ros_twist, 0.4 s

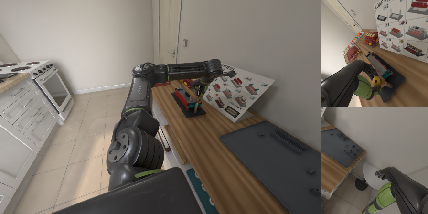R 281 -286 365, 0 0 -100, 100 0 0, 96, tips 15 -12 123, 21 106 124, 4 106 125, -12 107 122, -28 104 102. L 459 537 154, 0 1 -100, -34 -94 -1, 23, tips 15 -27 124, 24 -66 125, 6 -64 125, -10 -43 56, -22 -42 51. Base. Head 71 37. Camera 49 83 497, 26 75 -61, 94 -33 0

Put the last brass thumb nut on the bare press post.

right_twist: {linear: {x: 0.000, y: 0.000, z: 0.000}, angular: {x: 0.00, y: 0.00, z: 0.00}}
right_gripper: {position: 0.096}
right_thumb: {thumb_x: 0.000, thumb_y: 0.000, thumb_z: 0.000}
right_index: {index_x: 0.000, index_y: 0.000, index_z: 0.000}
right_middle: {middle_x: 0.000, middle_y: 0.000, middle_z: 0.000}
right_ring: {ring_x: 0.000, ring_y: 0.000, ring_z: 0.000}
right_little: {little_x: 0.000, little_y: 0.000, little_z: 0.000}
left_twist: {linear: {x: 0.007, y: 0.017, z: -0.024}, angular: {x: 0.00, y: 0.00, z: 0.00}}
left_gripper: {position: 0.008}
left_thumb: {thumb_x: 0.000, thumb_y: 0.000, thumb_z: 0.000}
left_index: {index_x: 0.000, index_y: 0.000, index_z: 0.000}
left_middle: {middle_x: 0.000, middle_y: 0.000, middle_z: 0.000}
left_ring: {ring_x: 0.000, ring_y: 0.000, ring_z: 0.000}
left_little: {little_x: 0.000, little_y: 0.000, little_z: 0.000}
cmd_vel: {linear: {x: 0.000, y: 0.000}, angular: {z: 0.000}}
head: {pan: 0.00, tilt: 0.00}
